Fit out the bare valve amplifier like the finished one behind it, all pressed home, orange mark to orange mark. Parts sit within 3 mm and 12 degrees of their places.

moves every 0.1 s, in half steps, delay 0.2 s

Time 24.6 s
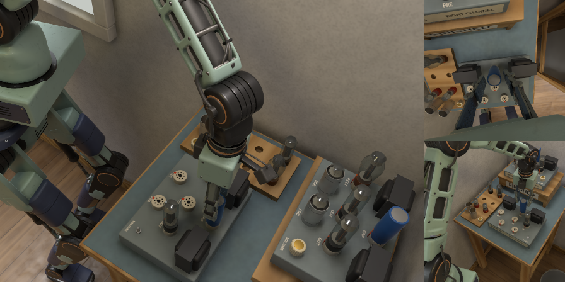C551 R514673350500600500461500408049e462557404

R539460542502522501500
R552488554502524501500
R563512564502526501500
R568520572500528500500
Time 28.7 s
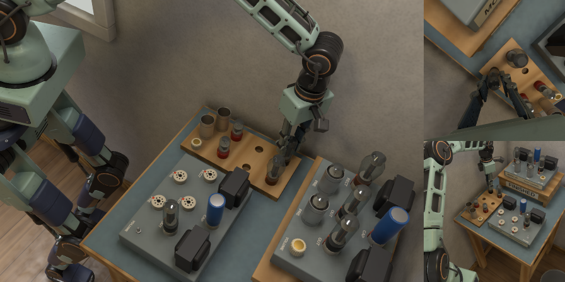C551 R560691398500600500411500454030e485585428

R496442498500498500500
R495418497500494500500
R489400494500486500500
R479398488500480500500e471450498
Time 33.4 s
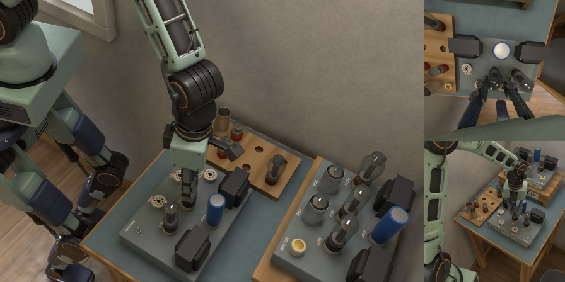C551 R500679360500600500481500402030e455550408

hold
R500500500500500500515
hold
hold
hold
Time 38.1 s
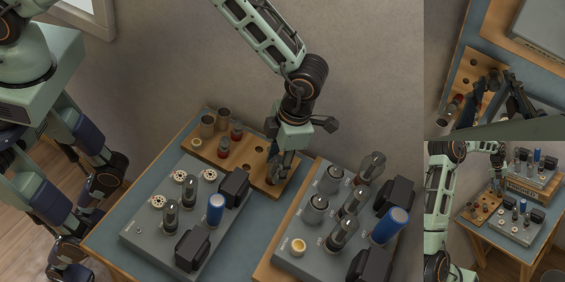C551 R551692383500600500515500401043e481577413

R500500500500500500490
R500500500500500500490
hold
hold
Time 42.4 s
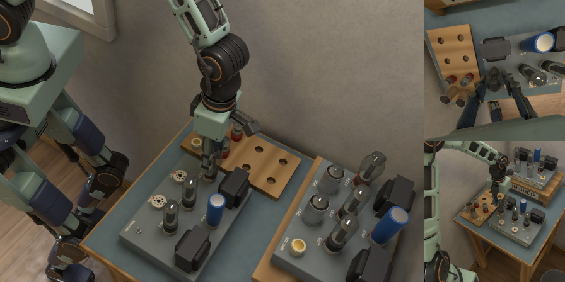C551 R512681379501600500458500409041e459552417

hold
R500498500500500500517
hold
hold
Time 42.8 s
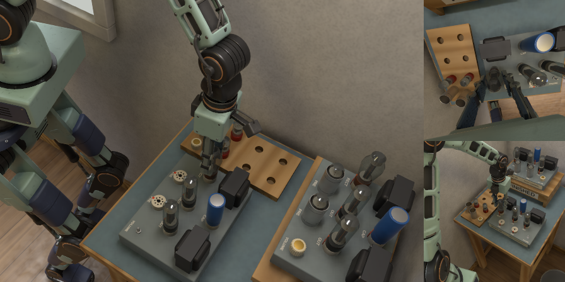C551 R512681379500600500458500409041e459552417

hold
hold
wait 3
R500486500
R500470500500498500500
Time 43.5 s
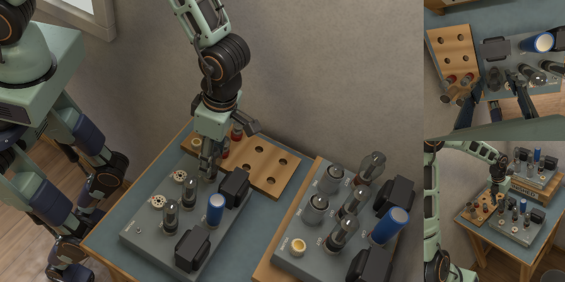C551 R512681379500600500458500409058e459552417

R500448500500490500500
R500434500500480500500e468478508
R500432500500472500500
R500438504499468502500
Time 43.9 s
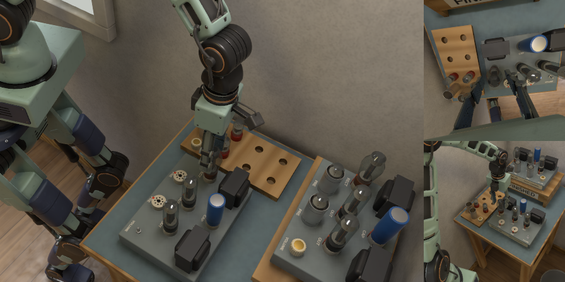C551 R512675379500600500461500408058e455549418

R505448512499466502500
R509460521500466500495
R514484533500466500500
R517508544500468500492
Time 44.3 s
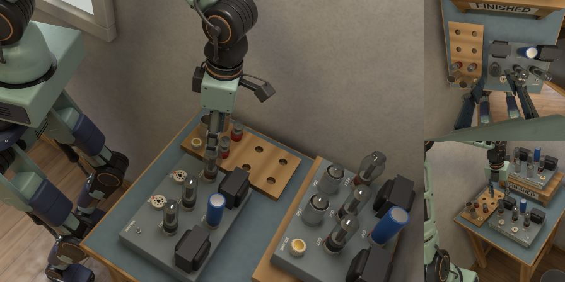C551 R513661380500600500483500401058e448545419

R519524545500468500500
R517532544500466500497
R516536541500464500500
R515536540500466500500
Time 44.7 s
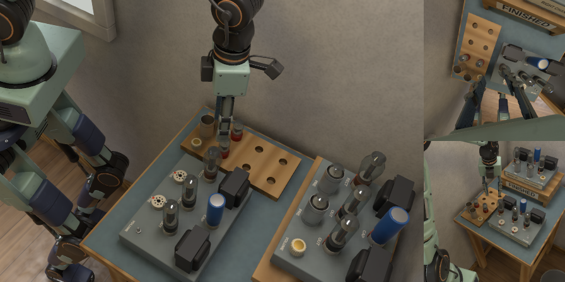C551 R516661388500600500508500400050e448545420

R515538538500466500500
R515544536500466500500
R515554531500468500500
R511560526500474500500
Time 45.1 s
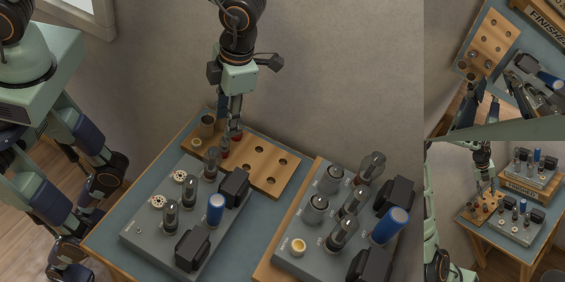C551 R519669397500600500534500406046e452547421

R505552516500486500500
R502536505501496498500
R500518500
hold
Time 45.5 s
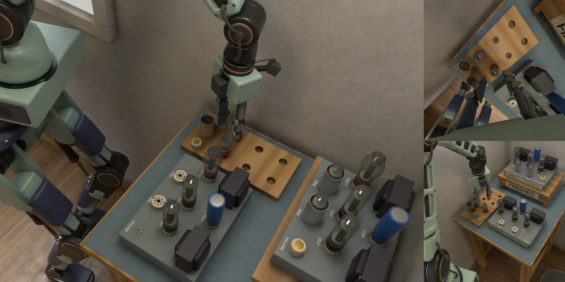C551 R521681402499600499551500414046e459552422

R500500500500500500500
hold
hold
R500506500
R500514500
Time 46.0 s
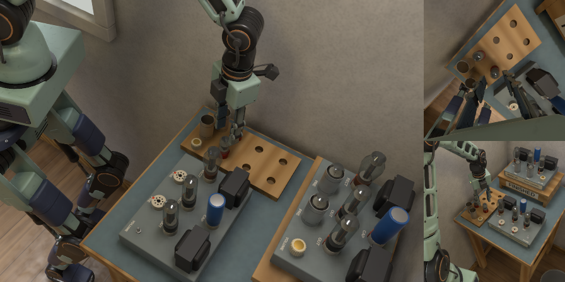C551 R521683403500600500551500414046e460553421

R499528497
R497540496500502500500
R499546497
R500544500
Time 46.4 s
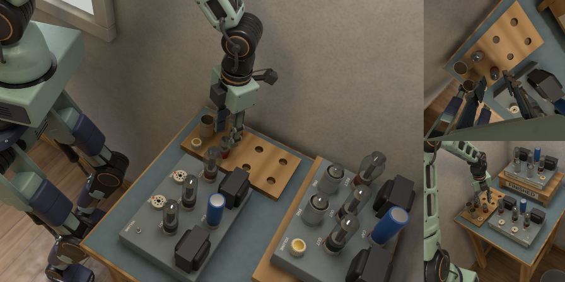C551 R521687402500600500551500414046e461554421

R502532501
R500520500
hold
hold
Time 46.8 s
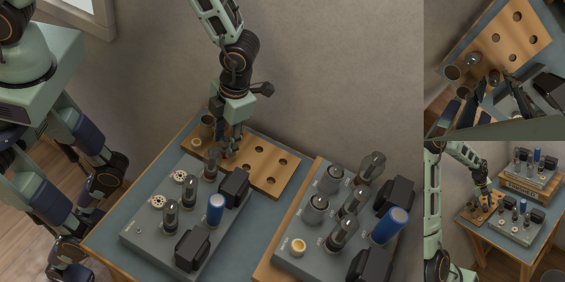C551 R521695402500600500551500414046e466558420

R500500500
R500500500500502500460
R500500500500502500460
R500500500500500500460
R500500500500500500460
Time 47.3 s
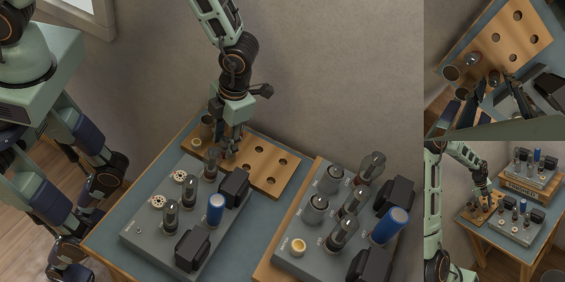C551 R521696402500600500550500413046e467559420

hold
hold
hold
hold
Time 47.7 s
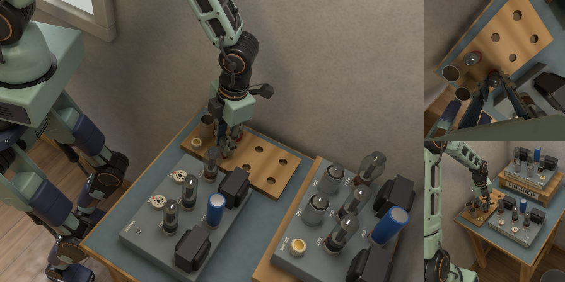C551 R521696402500600500550500413027e467559420

hold
hold
R500486500
R500466500e485484510
R498436499500502500500
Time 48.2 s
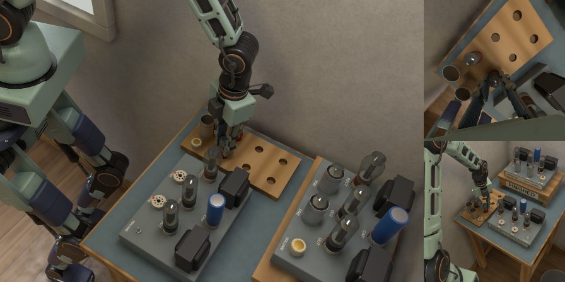C551 R521696402500600500550500413026e467559420

R496412498500508500500
R492400493500520500500
R489400487500528500500
R483404481501532503500
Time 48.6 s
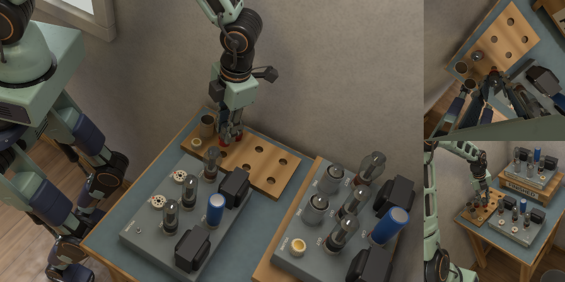C551 R521681402501600500546500411026e460552422

R478412474501536503500
R469424465502538501500
R459434454500536500500
R448452442499536502500
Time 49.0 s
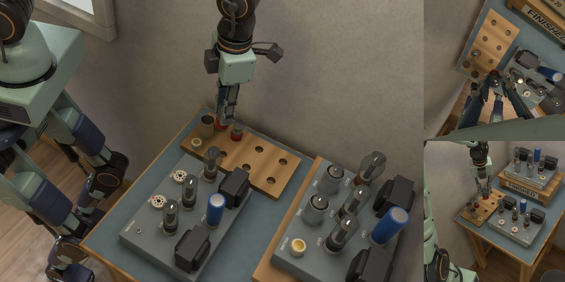C551 R517661397500600500522500402026e448544422

R443472437499536502500
R442490431502536501500
R438504429502536501500
R440516430499536502500
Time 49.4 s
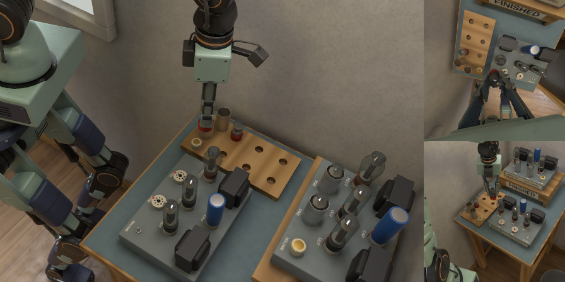C551 R506652385500600500494500400026e437540420

R441526433499536502500
R444538435499536502500
R445550438500534500500
R457568449498526499500e534516484
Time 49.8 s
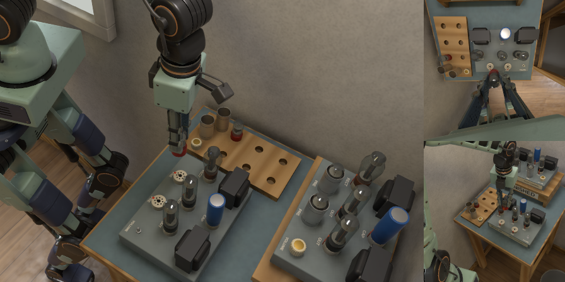C551 R493656370500600501468501405026e434539416

R468578462497518501500
R486564481497510501500
R495542493
R497518501
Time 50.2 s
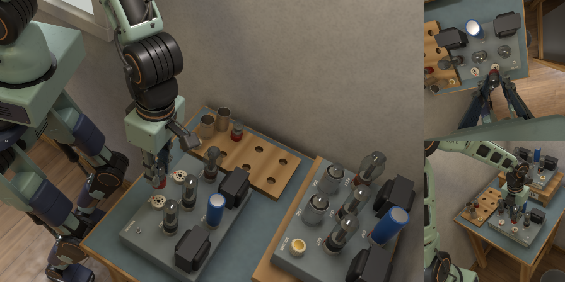C551 R484670360500600500451500413026e441542412

R499506502
hold
hold
R502512501
R504526502500502500500
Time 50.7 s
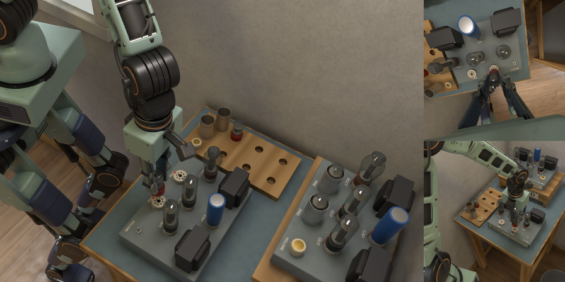C551 R484674360500600500451500413026e444544411

R502532501
R502530501
R500524500
R500518500
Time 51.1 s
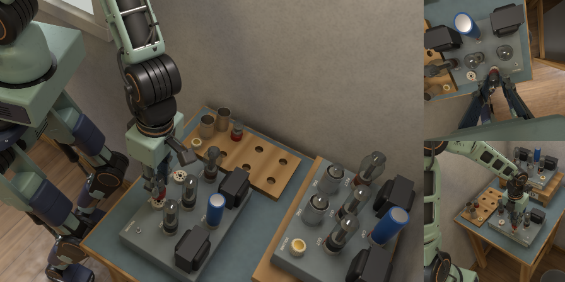C551 R484678360500600500450500413026e447545410

R500516500
R500518500
R500518500
R500520500
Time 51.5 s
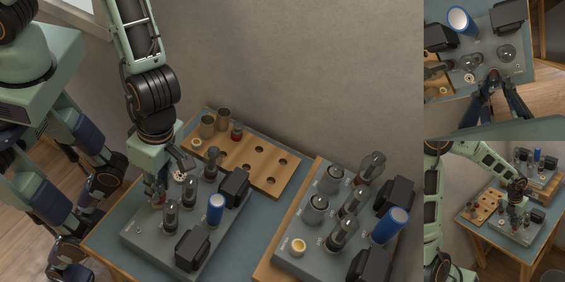C551 R484683360500600500450500413026e450547408

R500526500
R500534500
R500536500
R500534500
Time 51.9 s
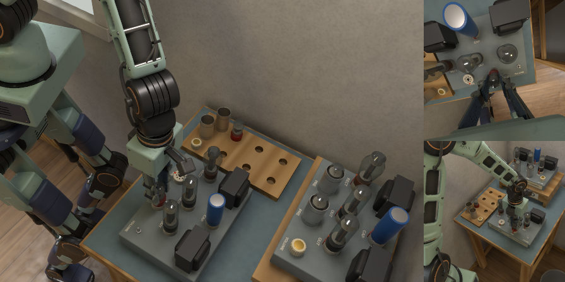C551 R484685360500600499450500413026e451548407

R499516502
R499498502
R499494502
hold
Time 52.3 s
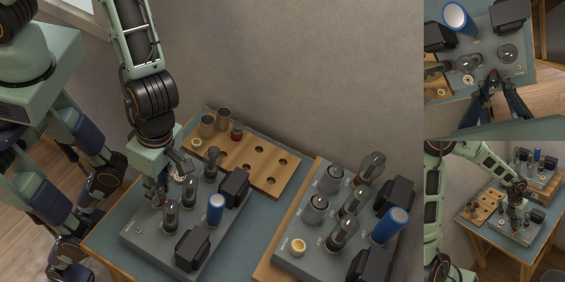C551 R484685360501600499450500413026e451548407

hold
R499500502500500500500
hold
hold
hold
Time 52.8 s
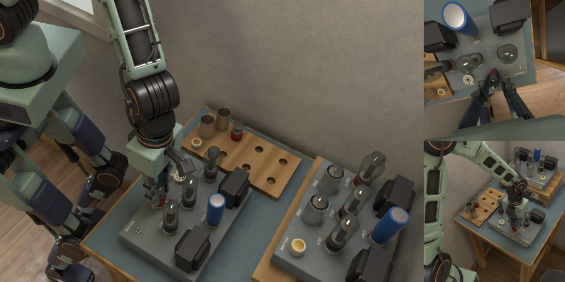C551 R484685360501600499450500413026e451548407

R500500500
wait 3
R500500500500500500515
hold
hold
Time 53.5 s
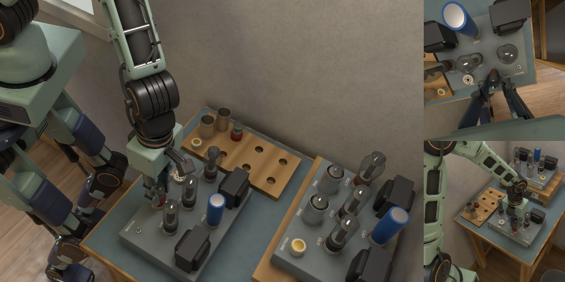C551 R484685360501600500450500413027e451548407

hold
hold
hold
R500484500502500501500
R499464502
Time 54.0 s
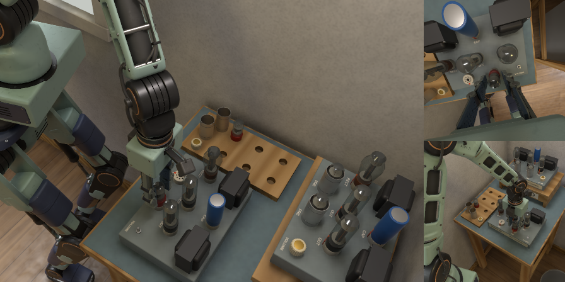C551 R484685360501600500450500413042e451548407

R499438502
R501420503500502500500
R509408512499504502500
R517414523499504502500
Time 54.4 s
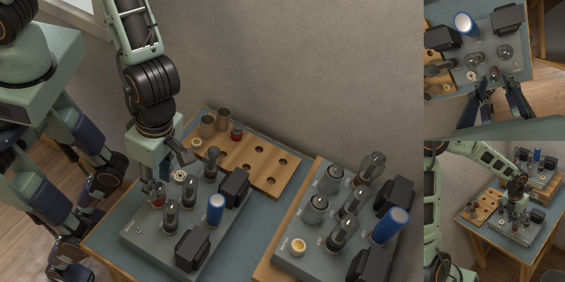C551 R484675360500600500450500413042e446545409

R532440538500506500500
R545468555502506501500
R557496570502506501500
R566510580502508501503
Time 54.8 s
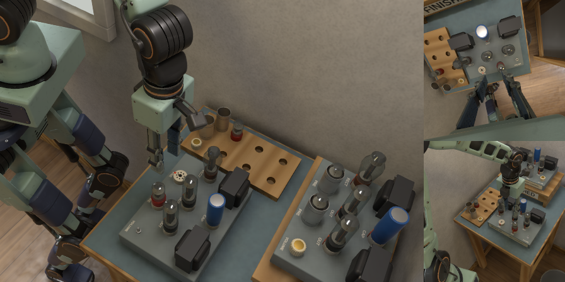C551 R489660366501600500447500415042e436540415

R567516582500508500500
R570516584500508500503
R567516585501506498500
R567516582501506498500e537520536
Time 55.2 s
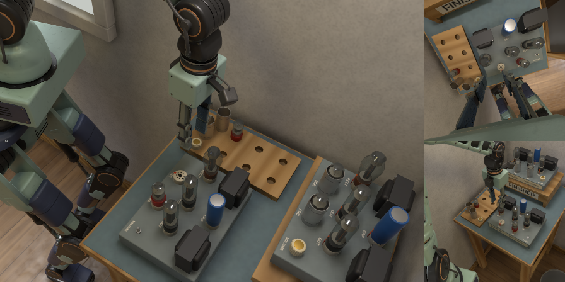C551 R503662383500600499442499419045e440541420

R567518582503508499500
R568524583503508499500
R566532580501508498500
R560542574500506500500
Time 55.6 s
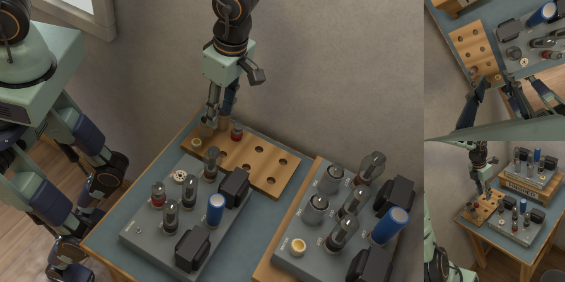C551 R517665401499600500437500422045e449546428

R549556561501504498500
R536564543501502498500
R519552520
R505536507
